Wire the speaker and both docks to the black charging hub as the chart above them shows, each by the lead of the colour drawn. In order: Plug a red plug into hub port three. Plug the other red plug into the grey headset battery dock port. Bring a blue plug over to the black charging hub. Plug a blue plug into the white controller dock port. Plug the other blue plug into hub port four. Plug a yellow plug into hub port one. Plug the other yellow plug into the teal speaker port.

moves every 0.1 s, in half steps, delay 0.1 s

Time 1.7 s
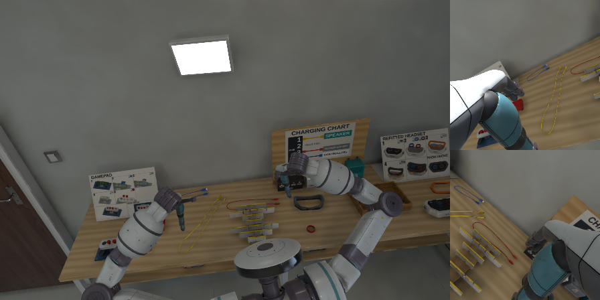C535 R542770540500600500475500597119t521486652i530630654m506630655e647769490 L413757491500600500525501403119t521514652i530370654m506370654e344765406

hold
R500496500 L500496500
R500488498e494504509 L502488498e501502514
R502476498e490502512 L502476498e501500522
R500468500e490490510 L502468500e502488520
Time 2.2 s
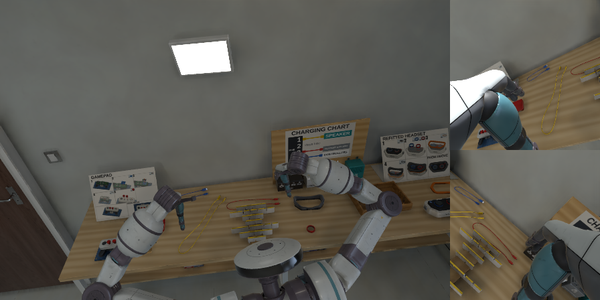C535 R542768540500600500475500597119t521486652i530630654m506630655e646769491 L413755491500600501525501403119t521514652i530370654m506370654e344766407

R500460498e490480508 L500460498e504480518
R502450498502500500500e490474508 L500452498e506472517
R500444498e488470509 L500446500e508468521
R500452500e489468506 L500450500500500502500e507468515
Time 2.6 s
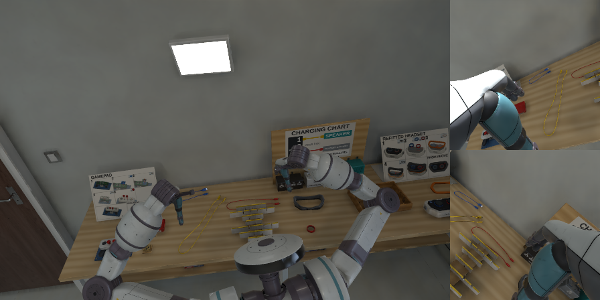C535 R542758540500600500475500597119t521486652i530630654m506630655e644765493 L413745491500600501525501403119t521514652i530370654m506370654e345761411

R500460502e493468504 L500458500e506470509
R500462502e494470501 L500464500e506470507
R500460500e494470501 L500462500500500500500e506470509
R500458500e494466501 L500458500e506468507
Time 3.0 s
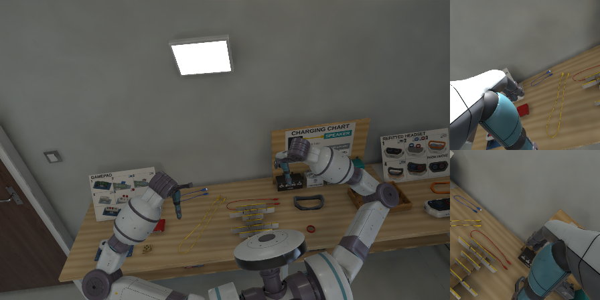C535 R542749540500600500475500597119t521486652i530630654m506630655e642759494 L413736491499600501525501403119t521514652i530370654m506370654e347755414

R500458500e494466501 L500456500e506466507
R500458500e494464501 L500456500e506466509
R498456500e494464501 L500456502e506464509
R500456500e494462499 L500458502e506464507
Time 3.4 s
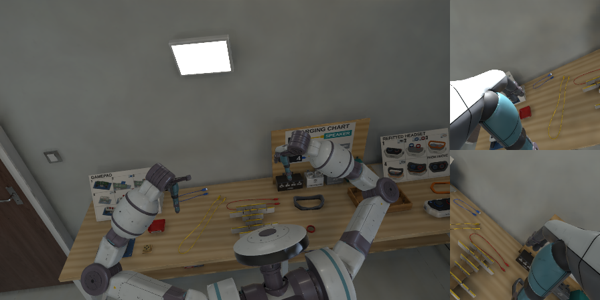C535 R542739540500600500475500597119t521486652i530630654m506630655e641751494 L413726491500600501524501403119t521514652i530370654m506370654e348747415

R500460500e496466499 L500460500e506466507
R500456500e494464501 L502458500e506466507
R500456500e494464501 L502456500e506466507
R500464500e496470499 L500464500e503472505
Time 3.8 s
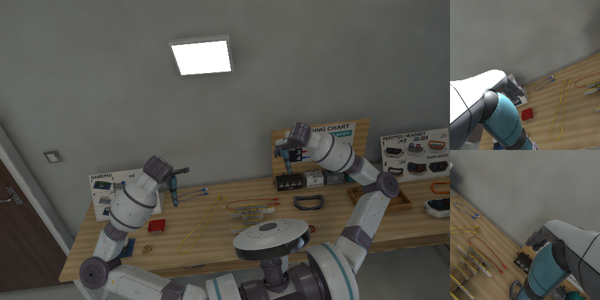C535 R542729540500600500475500597119t521486652i530630654m506630655e639741494 L414716491500600501524501403119t521514652i530370654m506370654e350738417

R500464500e496470501 L498464500e506472507
R500462500e496468499 L498462500e506468507
R500460500e496464499 L500460500e505466505
R500460502e494466499 L500460500e505464503
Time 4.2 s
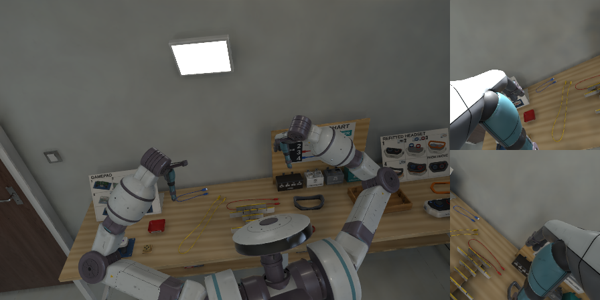C535 R542720540500600500475500597119t521486652i530630654m506630655e638734494 L413707491500600501525501403119t521514652i530370654m506370654e351732419

R500462502e494468501 L500462502e504464501
R498468500e498468498 L500468502e501464496
R498478500e499472496 L500476502e498470490
R498488502498500500500 L500488502e499484494
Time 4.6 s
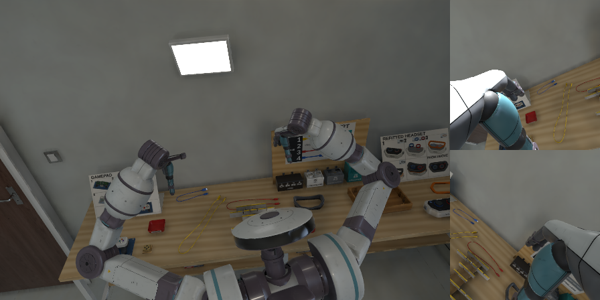C535 R542714540500600500475500597119t521486652i530630654m506630655e638729494 L413701491500600501524501403119t521514652i530370654m506370654e351726418

R500498502 L500498502e500496498
L498500502498500500500
hold
R500496500
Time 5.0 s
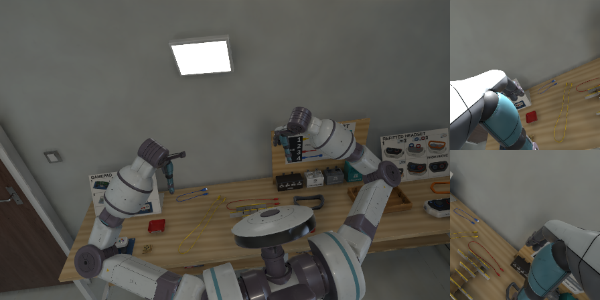C535 R542714540500600499475501597119t521486652i530630654m506630655e638727493 L413700491499600500525500403119t521514652i530370654m506370654e351724418

L502498498
hold
Ri498500500m500490500
Ri496500500m500463493
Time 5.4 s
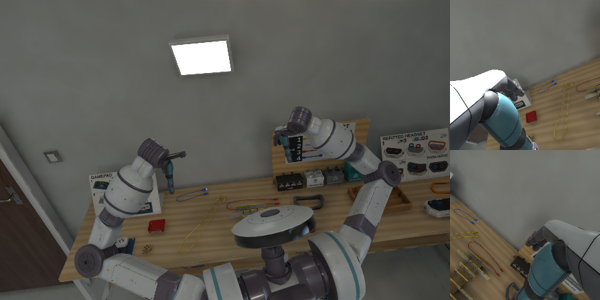C535 R542713540500600499475501597119t521486652i530630654m506630655e638727493 L413700491499600500525500403119t521514652i530370654m506370654e351723418

Ri493500499m501435468
Ri494500499m502439450
Rm504464448
Rm502488469
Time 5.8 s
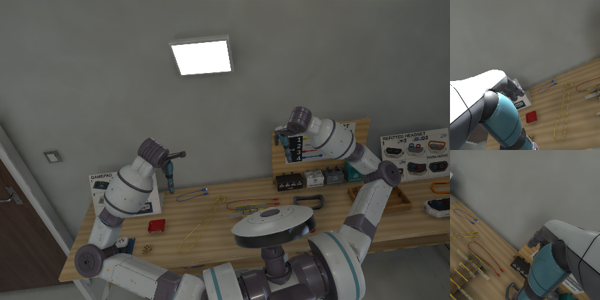C535 R542713540500600499475501597088t521486652i523629653m508560615e638727493 L413700491499600500525500403119t521514652i530370654m506370654e351723418

hold
Rm500499496
hold
Rm500500499
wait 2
Li498500500m500515500
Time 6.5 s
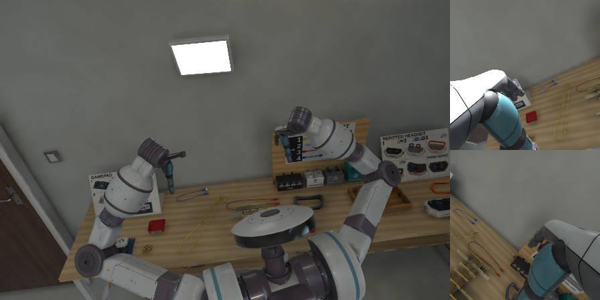C535 R542713540500600499475501597085t521486652i522629653m508554593e638727493 L413700491499600500525500403119t521514652i530370654m506370654e351723418

Li495500500m500548488
Li493500499m502569459
Li494500499m503556442
Lm503527453
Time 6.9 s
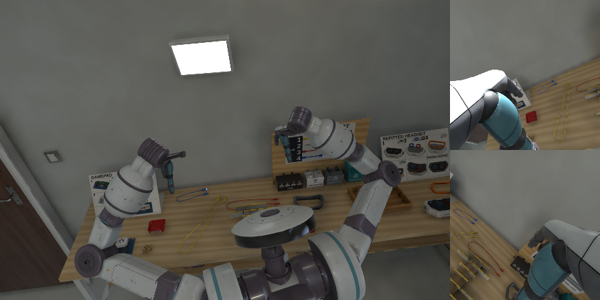C535 R542713540500600499475501597085t521486652i522629653m508554593e638727493 L413700491499600500525500403092t521514652i524371653m506432629e351723418

hold
Lm500501493
hold
hold
hold
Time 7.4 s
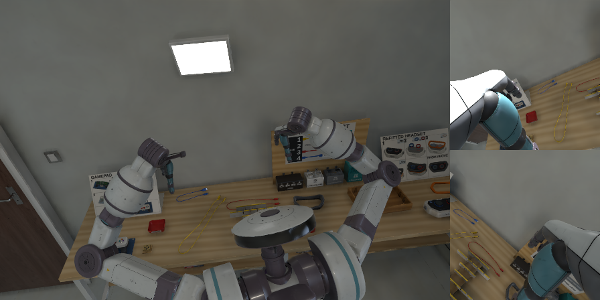C535 R542713540500600499475500597085t521486652i522629653m508554593e638727493 L413700491499600500525500403086t522514652i522371653m508446593e351723418

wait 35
R500520510500502500500t500501500i499495501e507502494 L509514514499496494500t500499500i500505501e497498495
R500542520t500504501i499489502e517504486 L519530531498490488500t500496501i500511502e496492489
R501568533500504500500t500507501i500486502e521516485 L526548548496486480500t500493502i500514502e495486487
R502584540500506500500t500509501i500487501 L535560560495482477500t500491501i500513501e498486488
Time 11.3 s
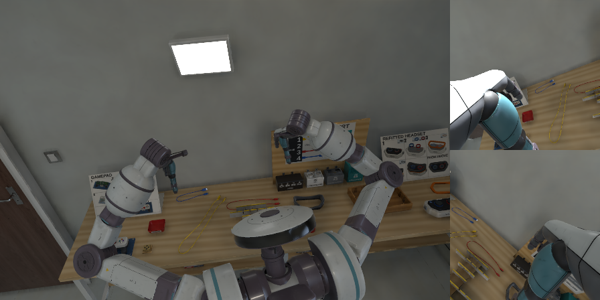C535 R541719543500600499476501597079t522489652i521622654m508554593e639728492 L416704496505600499529497404079t522511652i522379654m508446593e351722417

R501594543500506500500t500510500i500489500 L538568565495480475500t500489500i500511500e501502506
R499594543500506502500t500511500i500489500 L539568567494480473500t500489500i500511500e508520527
R499592543502506502500t500511500i500489500 L538568565496480472500t499490500i499511500
R501596543502506500500t500511500i500489500 L540572563496480472500t500490500i500511500
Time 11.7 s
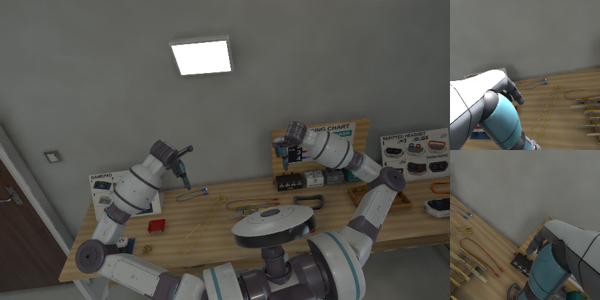C535 R542739553500600499481501598058t522502653i522606655m508554593e643735490 L425718510525597496541486410058t522498653i522394655m508446593e352722419

R501592543502506500500t500511500i500489500 L540568563494480473500t500489500i500511500
R501594543500506502500t499511500i500489500 L540568565495480475500t500490500i500511500
R499594543500506502500t500511500i501489500 L540570565495480475500t500490500i501511500e512536530
R501592545502508500500t500511500i501489500 L540570563495478475500t500490500i500505500
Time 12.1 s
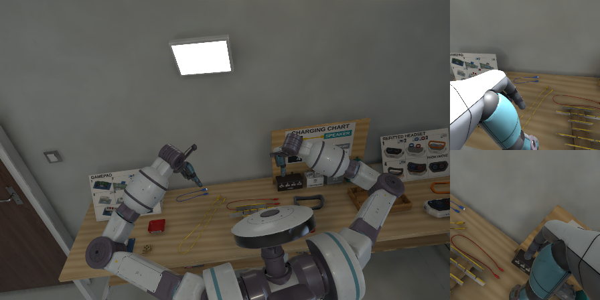C535 R542760562500600499486501599038t521515653i522592655m508554593e643743489 L435733523544590497549473417039t521486653i522408655m508446593e355731427

R501592543502508500500t500510500i501489500 L540570563497478474500t500490500i501505500
R499594543502506502500t500510500i501495500 L540570563496480472500t500490500i500503500e522560538
R499594543502506502500t500510500i501495500 L540570563494480473500t500501500i500502500
R499594543502506500500t500510500e489530504 L542570563495480475500t501493498i501510498m500500498
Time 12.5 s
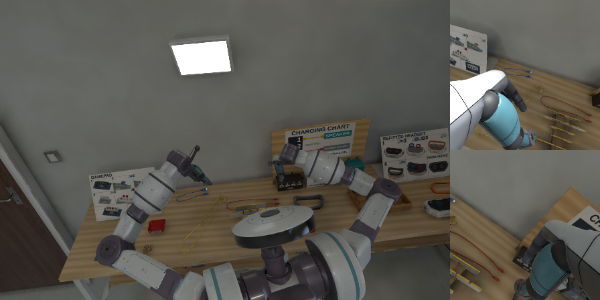C535 R542780571500600499491501600020t521527653i523582655m508554593e642751489 L444747537561579501554459427024t521474654i523414655m508446593e359740435

R501592545502506500500t500501499i500496499e489528504 L542568563497480474500t500499500i500501500m500500501
R501592543500506502500t501511497i502486496m500500497e487532505 L539570561497478474500t500495500m500500501
R498594541500506502500t500501500i499500500m500501500 L541572561495478475500t499500501i499497501m500500501
R499590543502506500500t500501501i499503501m500500501 L541570561495480475500t500491498i501509498m500500498
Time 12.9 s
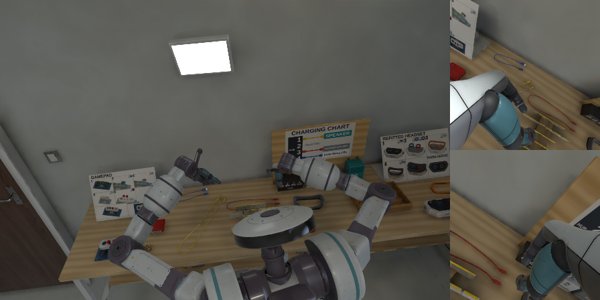C535 R542800581500600499495501600006t522537652i524572653m509554591e639758491 L453762551574566508555445437021t522472653i523416655m509446593e364752442

R501576535502506500500t500499501 L541572561495480475500t500499500i500499500m500500499
R499554525t500506499i501494499m500500499 L542572563494478473500t500499500m500500501
R501524514t500501500i500501500m500501500 L543570560496478472500i499494501m500500501
Rt500503500i500498500m500500499 L541566557497480476500e535550521
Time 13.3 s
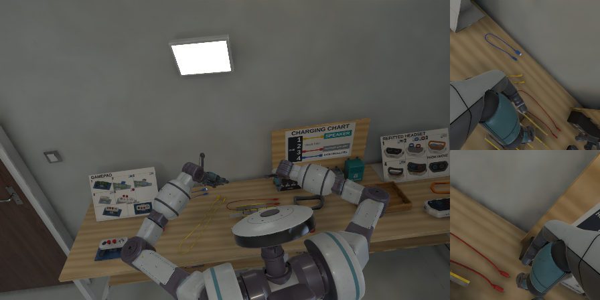C535 R542814588500600499498501600005t522539652i524575654m509554592e636764492 L463776566584551516551431449018t521469653i523416655m509446593e371764449

Rt499498501i499505501m500500501 L534554546496482480500e530536518
Rt500499501 L525538533497486486500
L512522518500492492500
Ri500501500
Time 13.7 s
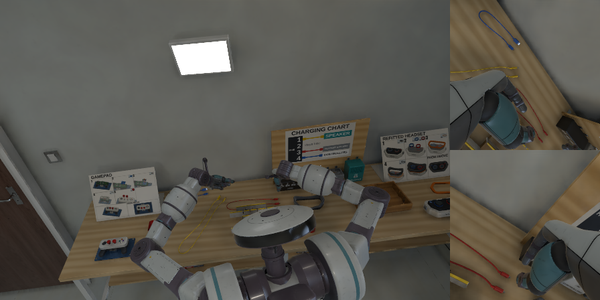C535 R542815588500600500498500600009t521537653i523578655m509555593e635765492 L470786575588540524547423456019t521469653i523415655m509446593e378772453

L498500500
hold
R500504500
R499518504
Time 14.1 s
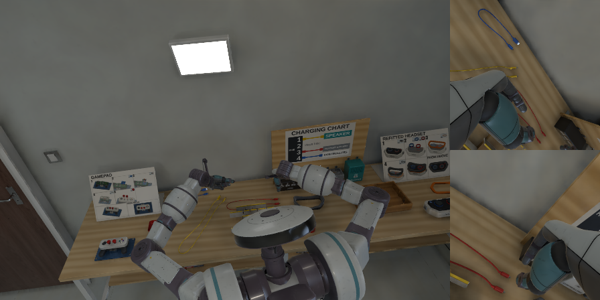C535 R542814588500600500498500600009t521537654i523579655m509555593e635765492 L469787575588539525547423456019t521469653i523415655m509446593e379773453

R500534510
R499552515500498500500
R497566517500496500500
R497570515500496500500
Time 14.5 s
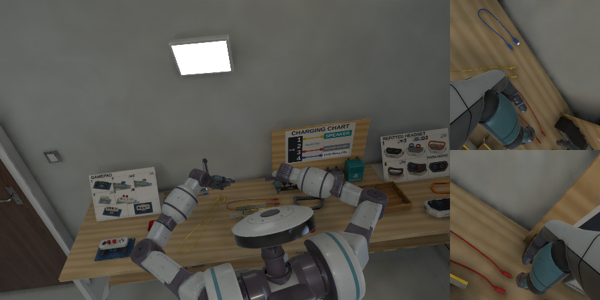C535 R541823590500600500497500600009t521537654i523579655m509555593e634767492 L470787575588539525547423456019t521469653i523415655m509446593e379773453

R499562513
R500542508
R500526502
R500510500
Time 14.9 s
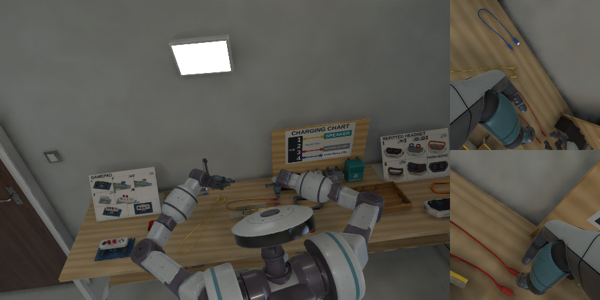C535 R541835592500600499496501600009t521537654i523579655m509555593e632772493 L470787576588540525547423456019t521469653i523415655m509446593e379773453

hold
hold
hold
R500502500500498500500
R500504502
